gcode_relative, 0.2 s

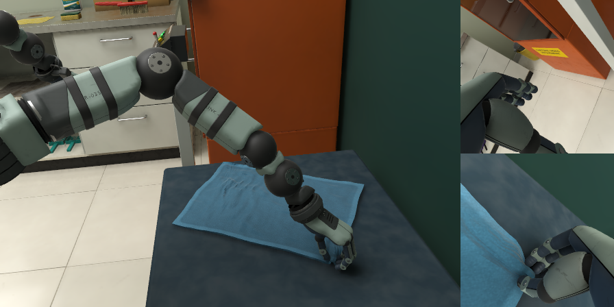R 305 -726 14, 1 -1 -100, -8 -100 1, 12, tips 12 26 104, 18 51 106, 3 52 105, -10 52 102. L 465 -58 227, 0 0 -100, -100 0 0, 81, tips 13 10 103, 18 -89 104, 3 -89 105, -11 -90 102. Camera -308 -758 581, 82 31 -48, 32 -94 -7

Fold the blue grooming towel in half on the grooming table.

T1 G91 G1 X-0.1 Y3.0 Z-0.1 A0.0 B0.0 C0.0 S6.4
T1 M100 (thumb) 0.3 1.6 0.7
T1 M100 (index) 0.0 -3.1 0.1
T1 M100 (middle) 0.0 -3.2 0.0
T1 M100 (ring) 0.0 -4.1 0.1
